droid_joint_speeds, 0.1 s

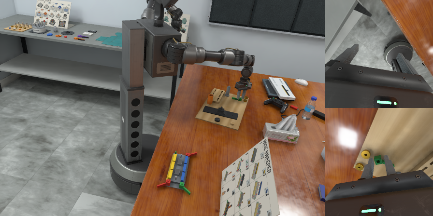R joints 86 12 -112 51 -69 11 43, 647 -214 39, 0 0 -100, -100 3 0, 30. L joints -33 127 10 120 -50 13 139, 401 477 192, 0 0 -100, 0 -100 0, 110. Torso joints 699. Base. Camera -580 -1585 975, 35 78 -53, 93 -36 7

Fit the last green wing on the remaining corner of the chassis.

[-0.01, 0.01, 0.01, 0.04, 0.00, -0.02, 0.02, 0.73, 0.01, 0.00, 0.00, 0.01, 0.00, 0.00, 0.00, 0.00, 0.000, 0.000, 0.000, 0.00]
